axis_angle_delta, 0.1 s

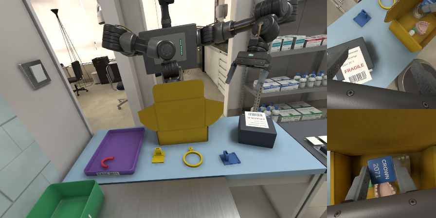R 597 16 117, 49 8 -87, 17 -99 0, 42. L 577 275 225, 31 -44 -84, -82 -58 0, 110. Base. Camera 1136 12 464, -87 -10 -49, -3 99 -14

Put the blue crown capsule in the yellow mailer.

right position: 0.6 4.6 -1.6; rotation: -0.01 0.01 1.00 2.0; gripper: 4.0
left position: 0.0 0.0 0.0
base: 0.0 0.0 0.0
